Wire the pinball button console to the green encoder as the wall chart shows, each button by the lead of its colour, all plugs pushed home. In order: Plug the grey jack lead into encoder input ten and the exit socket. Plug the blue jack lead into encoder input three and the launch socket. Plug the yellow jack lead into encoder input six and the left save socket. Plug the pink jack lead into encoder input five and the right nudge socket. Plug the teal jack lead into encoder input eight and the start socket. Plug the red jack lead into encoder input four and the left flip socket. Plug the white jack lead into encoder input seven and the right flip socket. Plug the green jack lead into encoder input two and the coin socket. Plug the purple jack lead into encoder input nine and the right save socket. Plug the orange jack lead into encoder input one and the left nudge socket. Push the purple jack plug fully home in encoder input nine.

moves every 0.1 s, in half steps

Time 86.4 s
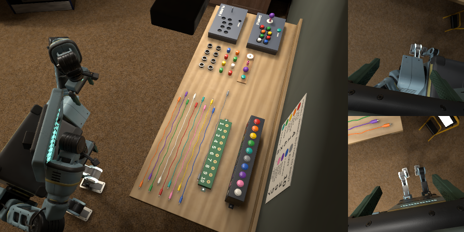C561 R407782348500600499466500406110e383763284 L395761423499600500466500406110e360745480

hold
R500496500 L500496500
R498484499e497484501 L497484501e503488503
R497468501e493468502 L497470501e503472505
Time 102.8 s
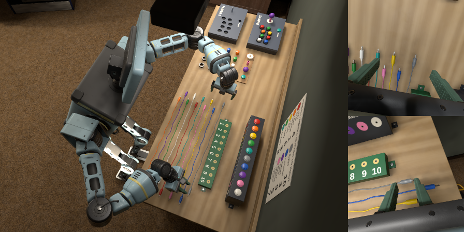C561 R513837336555581480466500406035e426776297 L563825466498599515591508459110e525774524

L516500484519500485500e513478460
L514494488517500486500e509476465
L513496492517498486500e508480467
L513496493514498488500e503480476
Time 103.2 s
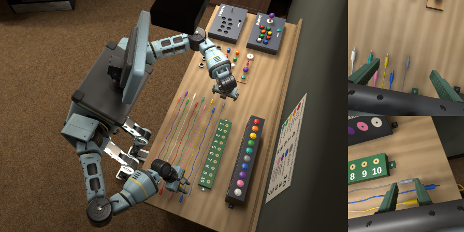C561 R513838336555581480466500406035e426777297 L567825463509595530592503461110e527769516

L510496495509500490500e504488480
L510492495507500492500e500484485
L504502499506500495500
L503494497
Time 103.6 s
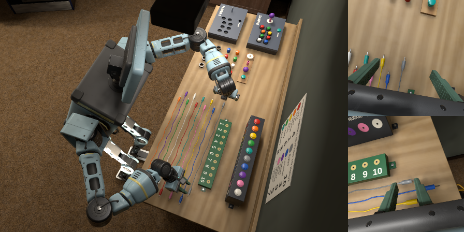C561 R514836336556581480466500406035e426776297 L569824462515593534592500461110e528766513

L498504499502500501500
hold
hold
R503498499498510499500 L500506500500500500488
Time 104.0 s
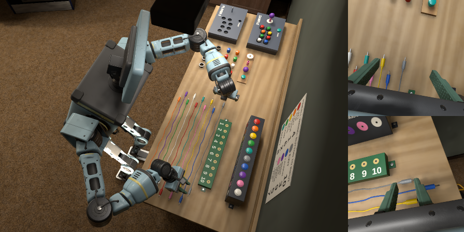C561 R513837336555581480466500406035e426776297 L569824462514593535592500461110e528766512

R503498499498522499497 L500512500500500500471
R503498497500530500500 L502516501
R503498497500534500497 L500516500500500500468
R503498497500536500500 L500518500
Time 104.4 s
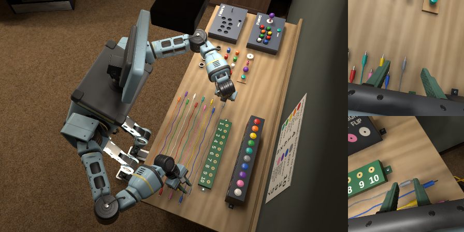C561 R514836336549581467444500417031e433777299 L569828462514593535592500462064e528767512

R503498497498536499500 L500518500498500499480
R503498497498538499500 L500516500
R503496499500536500497 L500516500500500500480
R503496499500536500500 L500518500
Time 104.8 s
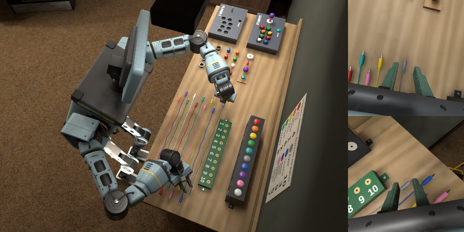C561 R515836335538580454423500436028e442777303 L569831462514593534592500462030e528769512

R501498498497536501500 L500518500500500500487
R503498499498536499500 L500514500
R503498499500536500500 L500510500
R501498498500536500500 L500506500
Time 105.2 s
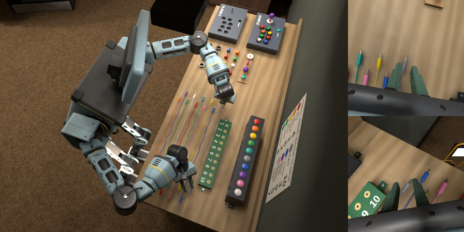C561 R515835335524580445408499460028e450778308 L569834462514593534592500462021e528771512

R501496498500536500496e531496522
R500496500498536499500e532480525
R501496503498536499496e535466530
R501498503500536500500e534466532
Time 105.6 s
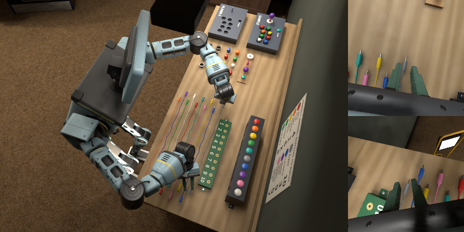C561 R515835335508579439401500487024e457774314 L569834462514593534592500462021e528771512

R501498503500536500500e530468530
R500498500500536500500e528464532
R501496503500536500497e527468534
R501496503500536500500e524478531
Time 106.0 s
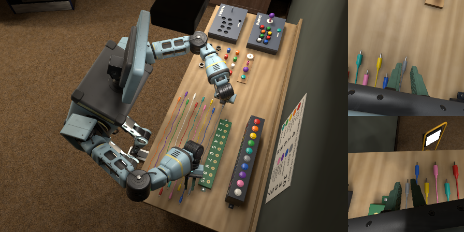C561 R516834335493579439401500511021e463767320 L569834462514593534592500462021e528771512

R499498502499534502500e522478530
R499498502500530500500
R501496503498524499500
R502498501500512500500
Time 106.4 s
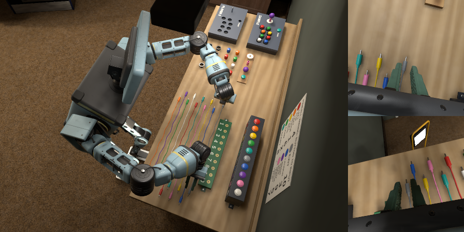C561 R516833335478578442406500535021e467765325 L569834462514593534592500462021e529771512

R500502500
R500500500500500500500
R500500500
R500504500 L500502500
R502516501 L500516500
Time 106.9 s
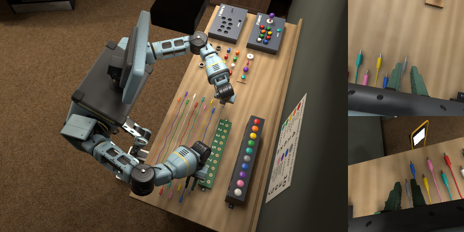C561 R516834335478579442406500535021e467765326 L569834462514593534592500462021e529771512

R504530501 L500532500
R506542502 L501544498
R506548502 L501546498
R504544499 L500542500e503514490
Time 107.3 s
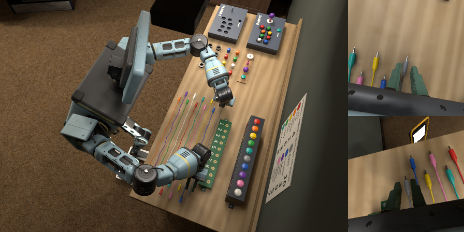C561 R517842335478579442406499535021e469770327 L569843462514593535592500462021e529775511

R503536499 L500534500
R500526500 L500526500
R499520502 L500520500
R500510500 L500510500
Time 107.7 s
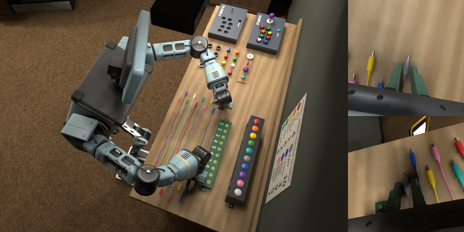C561 R517848335478579442406500535021e470774328 L569849462514593535592500462021e529778510

hold
hold
R500504500500500500479 L500504500500500500480
hold
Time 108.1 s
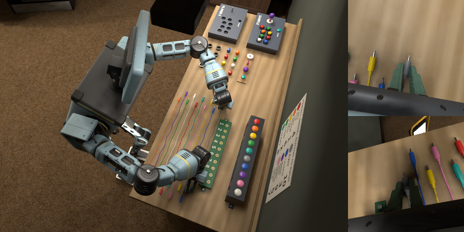C561 R517848336478578442406500535012e470774328 L568849462514593535592500462012e529778510

hold
hold
hold
hold
R507476511506504494500 L499478489498506499500
